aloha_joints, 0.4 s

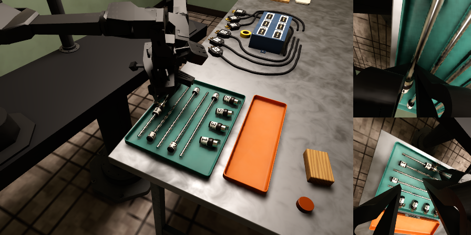R joints 35 29 59 9 95 -13, 442 -167 185, -14 11 -99, -74 65 17, 38. L joints 54 44 63 14 61 -32, 368 -26 31, -5 -30 -95, 98 16 -10, 9. Camera 754 -538 587, -39 58 -72, 82 57 2
[0.940, 0.773, 1.096, 0.249, 1.065, -0.558, 0.14, 0.603, 0.507, 1.022, 0.165, 1.666, -0.234, 0.58]

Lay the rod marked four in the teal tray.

[0.940, 0.778, 1.101, 0.250, 1.057, -0.562, 0.00, 0.603, 0.507, 1.022, 0.165, 1.666, -0.234, 0.58]
